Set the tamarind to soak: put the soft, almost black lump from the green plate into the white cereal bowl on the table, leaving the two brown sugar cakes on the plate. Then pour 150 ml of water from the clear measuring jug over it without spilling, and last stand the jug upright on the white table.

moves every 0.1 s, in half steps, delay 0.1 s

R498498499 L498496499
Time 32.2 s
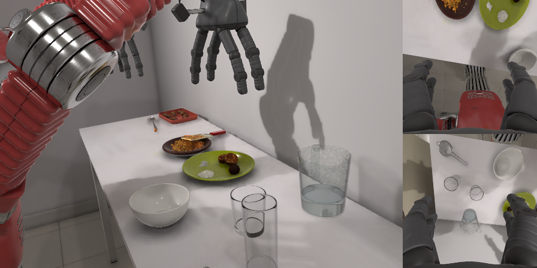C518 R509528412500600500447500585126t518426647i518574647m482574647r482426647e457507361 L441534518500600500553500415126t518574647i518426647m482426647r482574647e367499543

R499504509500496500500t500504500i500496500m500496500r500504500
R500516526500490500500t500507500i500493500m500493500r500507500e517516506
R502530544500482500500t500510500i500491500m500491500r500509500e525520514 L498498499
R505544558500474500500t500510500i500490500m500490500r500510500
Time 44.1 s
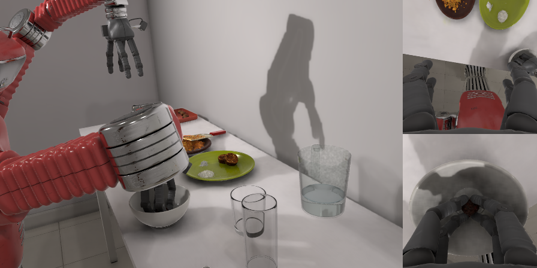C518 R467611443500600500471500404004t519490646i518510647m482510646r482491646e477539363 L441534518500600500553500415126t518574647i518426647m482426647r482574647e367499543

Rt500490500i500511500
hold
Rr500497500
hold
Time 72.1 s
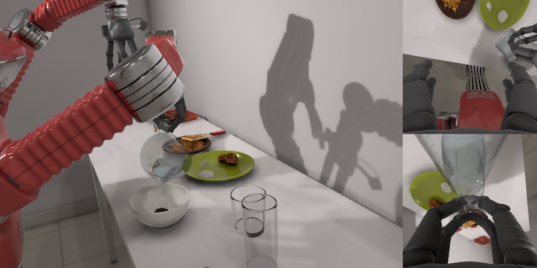C518 R473571492496595530401491514000t519494644i518504645m482506645r482497645e475523392 L441534518500600500553500415126t518574647i518426647m482426647r482574647e367499543

R497492493
R497492493501500498500
R498490496503500499500
R498490496503500499500
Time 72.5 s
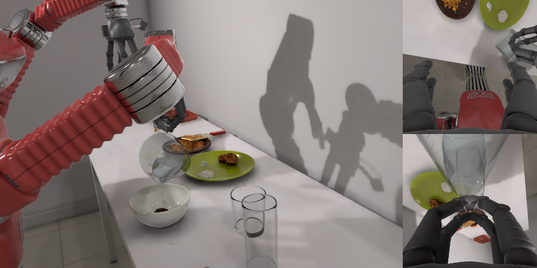C518 R473571491496595532401492514000t519494644i518504645m482506645r482497645e475523390 L441534518500600500553500415126t518574647i518426647m482426647r482574647e367499543

R498492496502500501500
R496492495503500499500
R497492493
R499492494503500499500
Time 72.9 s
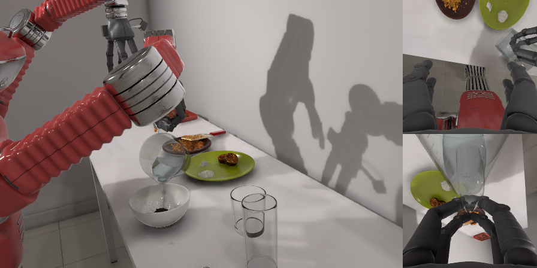C518 R473570491497594535401491514000t519494644i518504645m482506645r482497645e476523389 L441534518500600500553500415126t518574647i518426647m482426647r482574647e367499543

R499492494
R498492496
R496492495501500498500
R496492495503500499500
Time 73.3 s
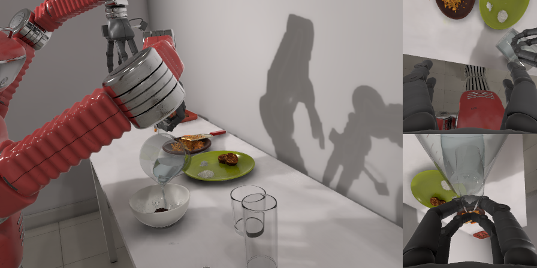C518 R473570490497593536401491513000t519494644i518504645m482506645r482497645e476524387 L441534518500600500553500415126t518574647i518426647m482426647r482574647e367499543

R497492493503500499500
R499490494503500499500
hold
R498492496503500499500
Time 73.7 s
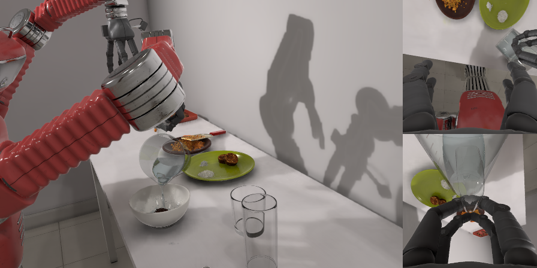C518 R473569489497592539401492513000t519494644i518504645m482506645r482497645e476524385 L441534518500600500553500415126t518574647i518426647m482426647r482574647e367499543

R496492495
R497492493503500499500
hold
R499492494503500499500
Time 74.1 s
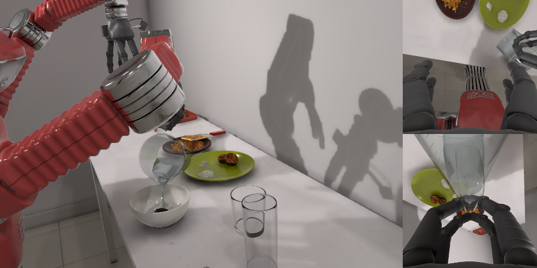C518 R473568488498591541401492513000t519494644i518504645m482506645r482497645e476524383 L441534518500600500553500415126t518574647i518426647m482426647r482574647e367499543

hold
R497492493503500499500
R496492495
R496490495503500499500
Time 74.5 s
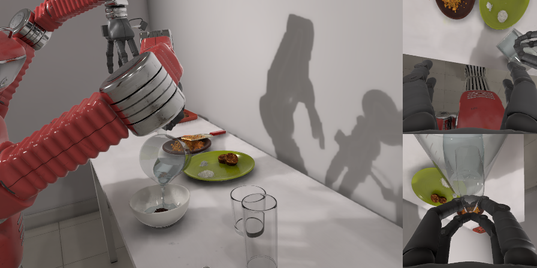C518 R473568488498590543401492513000t519494644i518504645m482506645r482497645e476525381 L441534518500600500553500415126t518574647i518426647m482426647r482574647e367499543

R498490496
R499492494503500499500
hold
hold
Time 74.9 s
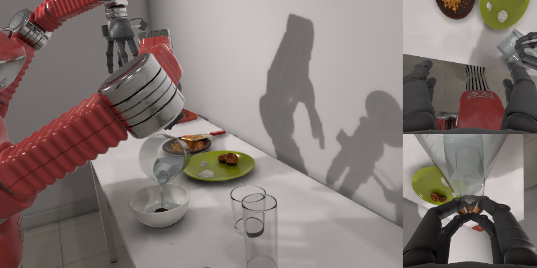C518 R472567487498590544401492513000t519494644i518504645m482506645r482497645e476525380 L441534518500600500553500415126t518574647i518426647m482426647r482574647e367499543

hold
hold
hold
R497494498
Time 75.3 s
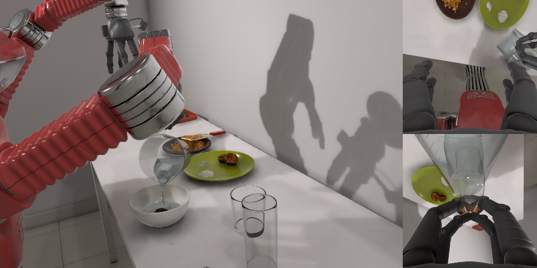C518 R473567487498589545401492513000t519494644i518504645m482506645r482497645e476525379 L441534518500600500553500415126t518574647i518426647m482426647r482574647e367499543

hold
hold
hold
hold
